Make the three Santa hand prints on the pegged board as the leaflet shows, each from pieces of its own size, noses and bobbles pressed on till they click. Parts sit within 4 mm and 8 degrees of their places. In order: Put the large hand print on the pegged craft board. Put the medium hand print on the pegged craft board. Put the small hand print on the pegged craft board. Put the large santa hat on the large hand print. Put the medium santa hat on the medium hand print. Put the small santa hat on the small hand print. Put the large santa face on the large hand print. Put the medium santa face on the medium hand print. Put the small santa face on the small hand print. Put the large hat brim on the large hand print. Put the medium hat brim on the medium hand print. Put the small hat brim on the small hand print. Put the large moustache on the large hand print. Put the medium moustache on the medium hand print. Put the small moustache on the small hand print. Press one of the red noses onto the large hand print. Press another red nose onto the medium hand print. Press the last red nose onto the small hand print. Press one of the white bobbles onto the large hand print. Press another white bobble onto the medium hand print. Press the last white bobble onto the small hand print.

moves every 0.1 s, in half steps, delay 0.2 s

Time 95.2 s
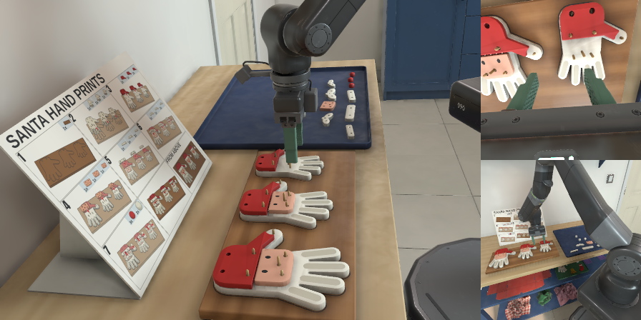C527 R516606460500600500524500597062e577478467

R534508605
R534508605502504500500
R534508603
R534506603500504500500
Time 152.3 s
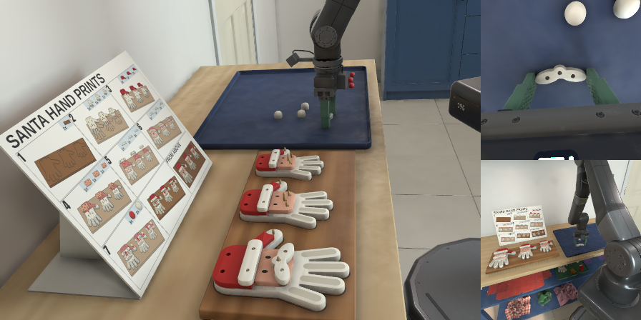C527 R543624532500600500534500594069e571479510

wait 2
R502500500500500502496
hold
R502500500500500500500
hold
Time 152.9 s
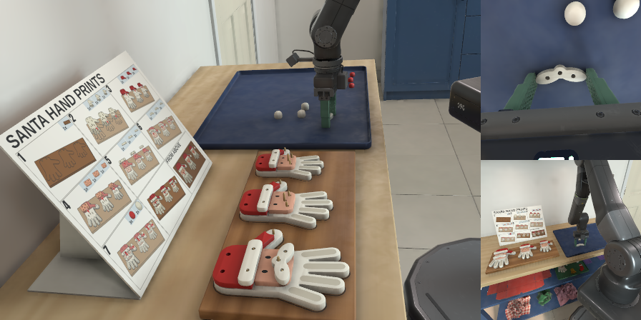C527 R543624532500600500534500594067e571479510

hold
R499486492
R495472478
R486468451
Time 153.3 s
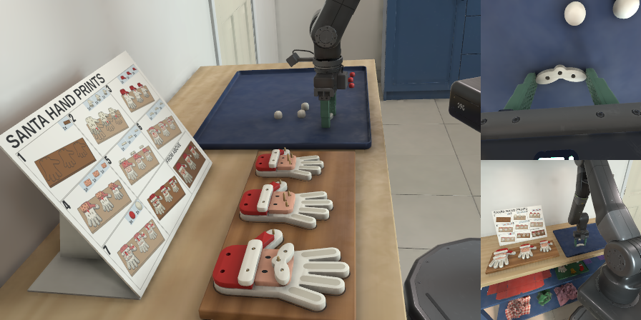C527 R543624532500600500534500594067e571479510

R479472426500498500500
R473478408500496500500
R470482401500494500500
R468486397
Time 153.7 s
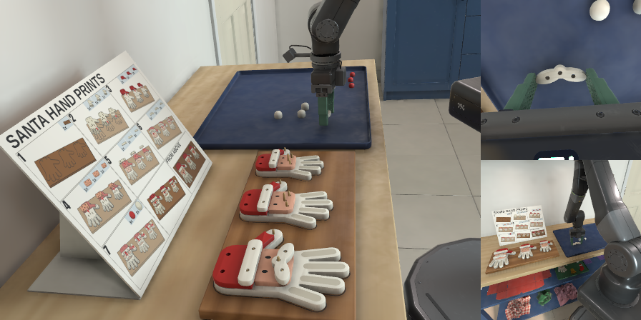C527 R540618522500600500533500594067e574475503

R468486395498496500500
R470486395498494500500
R470486397
R468486397500496500500
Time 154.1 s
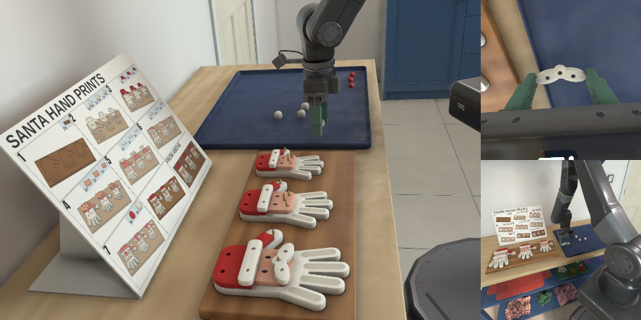C527 R533615500500600500530500595067e575474489

R468486397500496500500
R468486397498496500500
R468486397498494502500
R470486397
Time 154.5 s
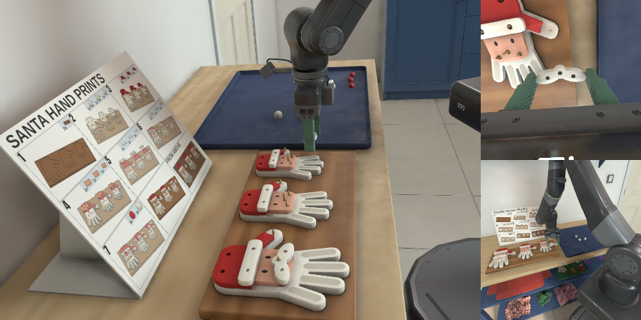C527 R526612477500600501527499596067e576476476

R470486397498496500500
R468486399498496500500
R468488401500496500500
R471490407500496500500
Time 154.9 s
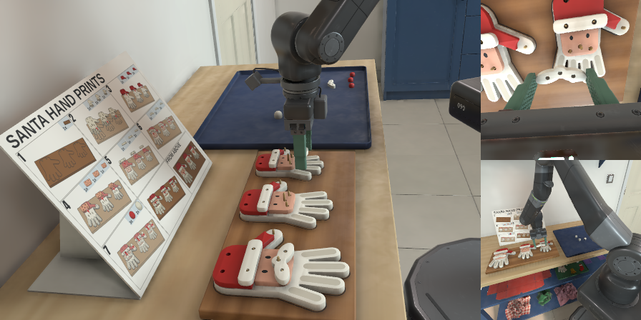C527 R519609455500600500524500597067e577479465

R474496418498496500500
R481504442498496500500
R490510463
R496506482
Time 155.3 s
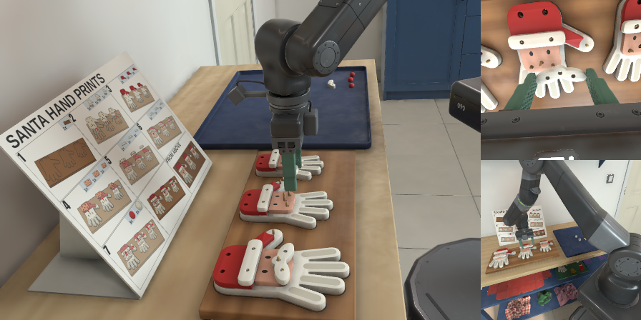C527 R512608434500600500521499598067e576485455

hold
hold
hold
hold
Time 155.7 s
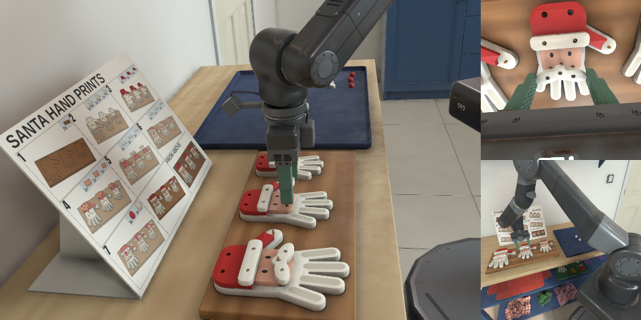C527 R510609429500600500520500598067e575488452

hold
R500498504
hold
R500498504
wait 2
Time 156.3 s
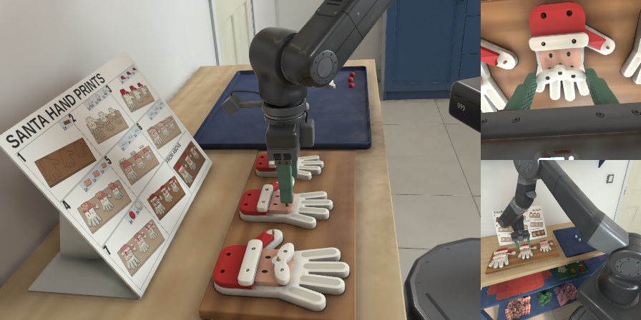C527 R510609430500600500520500598067e575488452

hold
R502508502
R502518502
R502524502
R502522502
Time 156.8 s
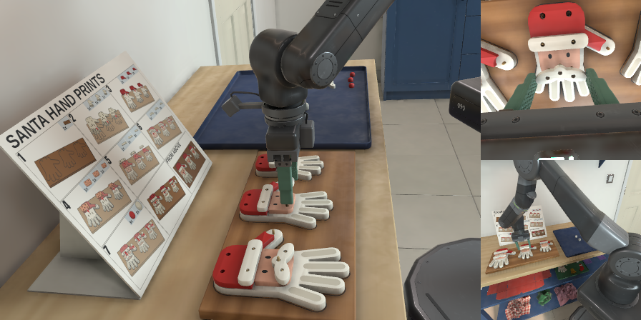C527 R510610430500600500520500598067e575488452

R502512502
hold
R502498502
hold
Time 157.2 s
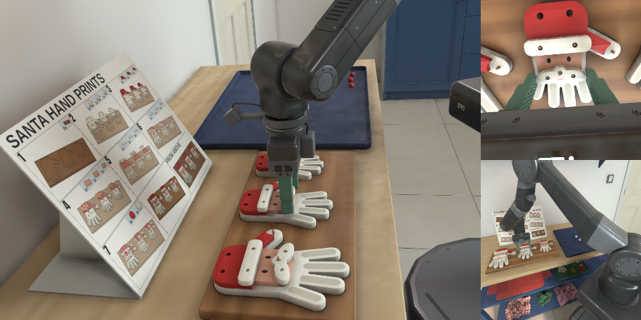C527 R510614430500600500520500598067e573491451

R502498502500500500512
hold
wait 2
R500496500
R500482500
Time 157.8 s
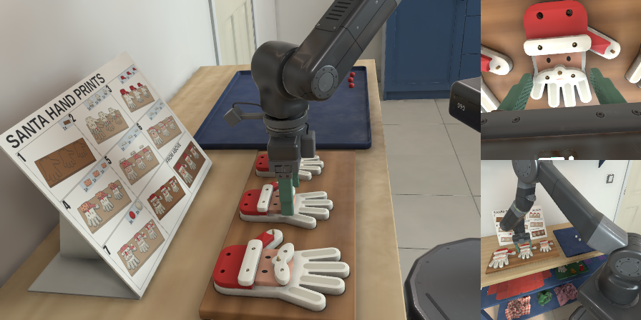C527 R510614430500600500520500598079e573490451

R502466504
R506454521
R513454545500500500496
R520470572
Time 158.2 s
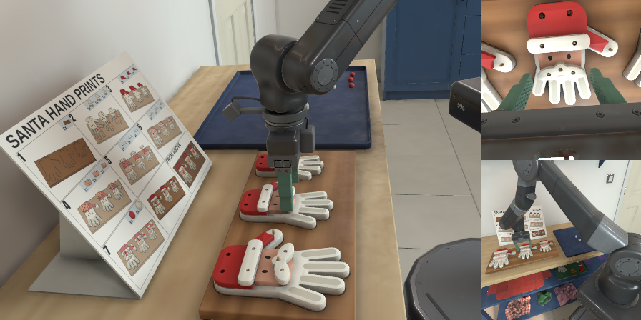C527 R510612430500600500520500598079e575488452

R527490594500498500500
R528502605500496500500
R529504607500496500496
R530506607
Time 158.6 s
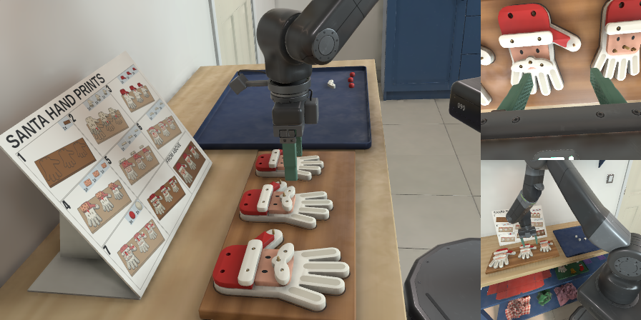C527 R514605444500600500519500598075e578480460

R530506607502498500496
R531506609502496500500
R530504607500496500500
R530506607500496500500
